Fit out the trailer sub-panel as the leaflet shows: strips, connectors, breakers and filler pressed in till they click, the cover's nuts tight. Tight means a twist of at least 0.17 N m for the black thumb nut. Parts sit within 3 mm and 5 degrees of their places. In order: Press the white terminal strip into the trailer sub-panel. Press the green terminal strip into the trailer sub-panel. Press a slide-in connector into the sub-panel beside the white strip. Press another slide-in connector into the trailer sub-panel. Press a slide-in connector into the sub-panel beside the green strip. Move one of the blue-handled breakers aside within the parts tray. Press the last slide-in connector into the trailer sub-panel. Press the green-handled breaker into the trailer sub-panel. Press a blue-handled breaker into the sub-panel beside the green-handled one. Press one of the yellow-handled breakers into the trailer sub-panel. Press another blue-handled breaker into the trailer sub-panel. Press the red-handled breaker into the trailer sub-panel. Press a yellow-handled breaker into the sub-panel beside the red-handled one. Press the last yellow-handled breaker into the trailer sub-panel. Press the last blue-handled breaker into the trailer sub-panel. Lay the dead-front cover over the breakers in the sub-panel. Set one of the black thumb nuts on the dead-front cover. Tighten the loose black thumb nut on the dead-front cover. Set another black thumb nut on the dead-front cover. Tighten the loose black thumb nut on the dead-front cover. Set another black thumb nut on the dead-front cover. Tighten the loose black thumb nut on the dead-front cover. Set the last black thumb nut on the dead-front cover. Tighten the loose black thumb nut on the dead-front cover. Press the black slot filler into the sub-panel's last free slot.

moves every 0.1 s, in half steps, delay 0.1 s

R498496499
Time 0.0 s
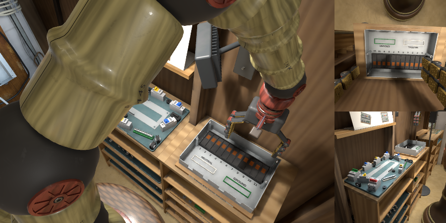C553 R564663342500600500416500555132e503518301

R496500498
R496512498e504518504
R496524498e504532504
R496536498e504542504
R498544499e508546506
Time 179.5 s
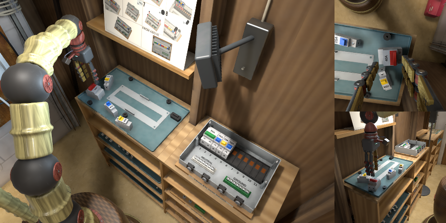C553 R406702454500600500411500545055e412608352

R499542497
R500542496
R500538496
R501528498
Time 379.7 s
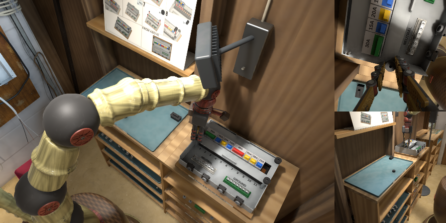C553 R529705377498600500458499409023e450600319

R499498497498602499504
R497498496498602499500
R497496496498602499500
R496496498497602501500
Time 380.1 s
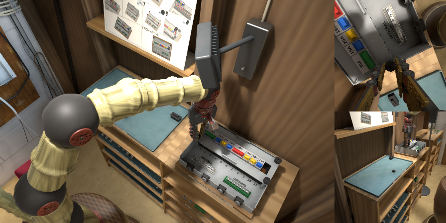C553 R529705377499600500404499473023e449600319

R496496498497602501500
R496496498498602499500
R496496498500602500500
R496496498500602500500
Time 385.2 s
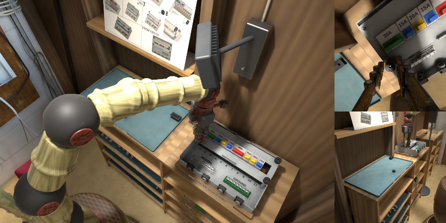C553 R529705377499600500532500405029e450600319

R499498497500542500500
R498498499500568500500
R498496499498590499500
R499496497498600499500
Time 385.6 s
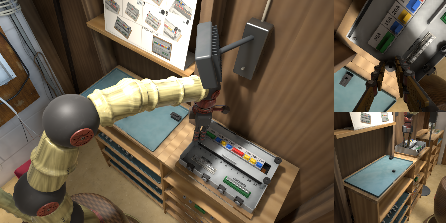C553 R529705377498600500485500401023e450600319

R499496497498602499500
R499496497498602499494
R499496497498602499500
R499496497498602499500
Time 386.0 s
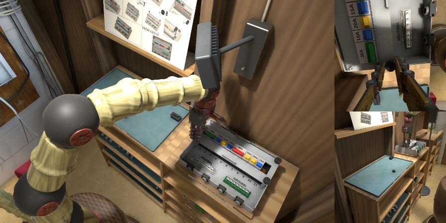C553 R529705377499600500427499432023e450600319

R499496497498602499500
R498496499500602500500
R498496499500602500500
R498496499498602499500
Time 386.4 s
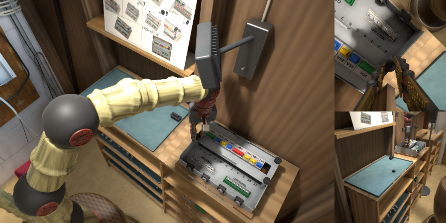C553 R529705377499600500400499502023e450600319

R498496499497602501500
R498496499500602500500
R498496499500602500500
R498496499498602499500
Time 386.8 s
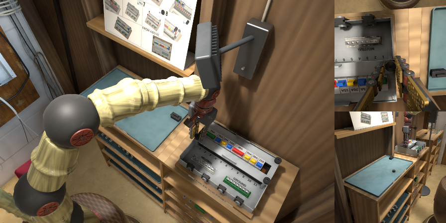C553 R529705377498600500430499571023e450600319

R498496499498602499500
R498496499499602497500
R498496499499596497500
R500496500500560500500
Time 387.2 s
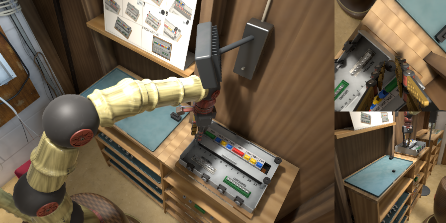C553 R529705377498600500498500600023e450600319

hold
R500496500500502500500
hold
R500496500501500498510
R500496500501496498506
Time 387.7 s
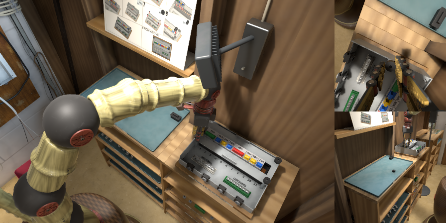C553 R529705377498600500516500599023e450600319

R500496500500488500500
R500496500500474500500
R498496499500456500500
R496496498501430498500
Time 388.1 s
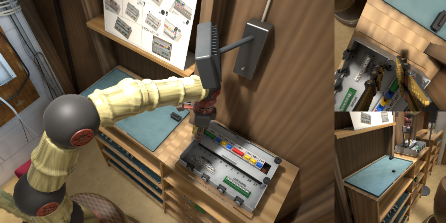C553 R530705377498600500502500600029e450600319

R496496498503410499500
R499498497502400501500
R499498497500398500500
R498498499500398500500
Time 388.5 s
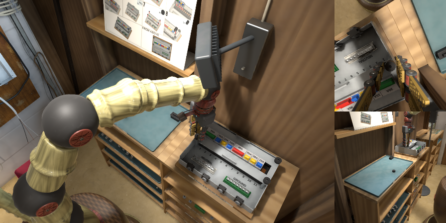C553 R529705377498600500439499580029e450600319

R498496499502398501500
R498496499502398501500
R498496499503398499500
R498498499501398498500
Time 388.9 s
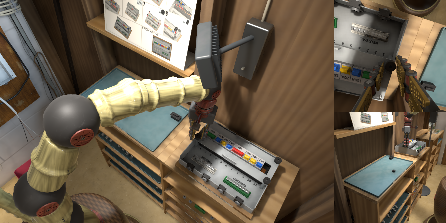C553 R529705377498600500403498525029e450600319

R498498499500398500500
R498496499502398501500
R498496499502398501500
R499496497502398501500
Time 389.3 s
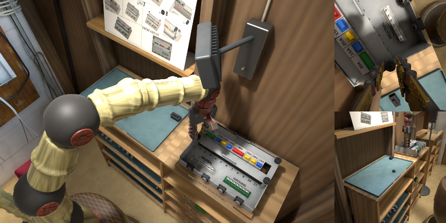C553 R529705377498600500418498442029e450600319

R498498499500398500500
R498498499503398499500
R496496498503398499500
R499494497502400501500
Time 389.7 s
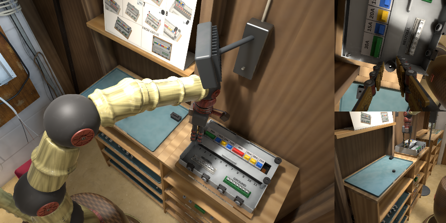C553 R529705377498600500472499404029e450600319

R498496499500406500500
R498498499500440500500
hold
R498496499
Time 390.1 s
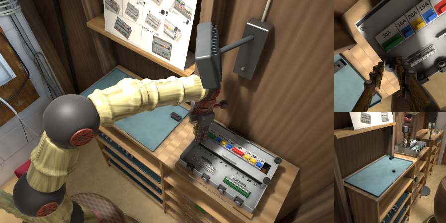C553 R529705377498600499536500407029e450600319

hold
R498496499500500500489
R498496499500504500500
R498498499500510500500
R498498499500524500500
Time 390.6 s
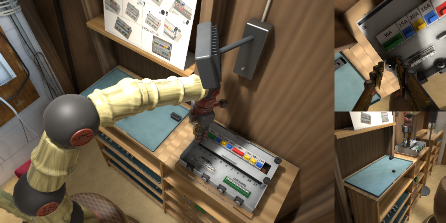C553 R529705377498600499535500406029e450600319

R499498497500542500500
R499496497498570499500
R499496497498590499500
R499496497498600499494
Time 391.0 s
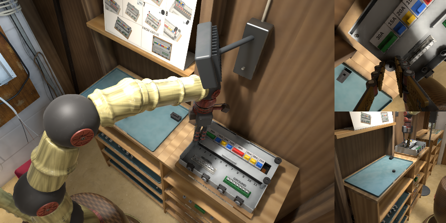C553 R529705377498600500494499400023e450600319

R499496497498602499500
R499496497498602499500
R499496497498602499500
R498496499498602499500
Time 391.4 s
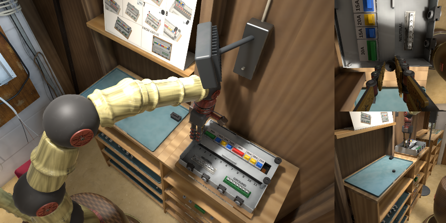C553 R529705377498600500427499432023e450600319

R498496499498602499500
R498496499497602501500
R498496499497602501500
R498496499498602499500
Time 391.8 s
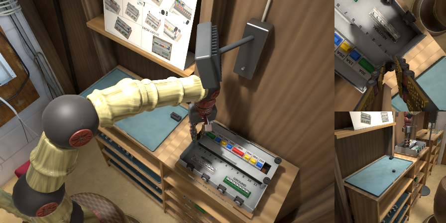C553 R529705377498600500400498493023e450600319

R498496499500602500500
R498496499500602500500
R498496499498602499500
R498496499498602499500
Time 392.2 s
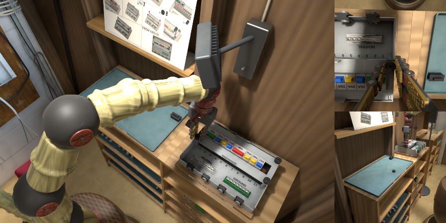C553 R529705377498600500430499571023e450600319

R498496499498602499500
R500496500498602499500
R500496500498596499500
R500496500499560497500
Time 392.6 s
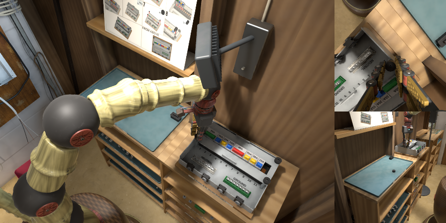C553 R529705377498600500498500600023e450600319

hold
R500496500501502498500
R500496500500500500500
hold
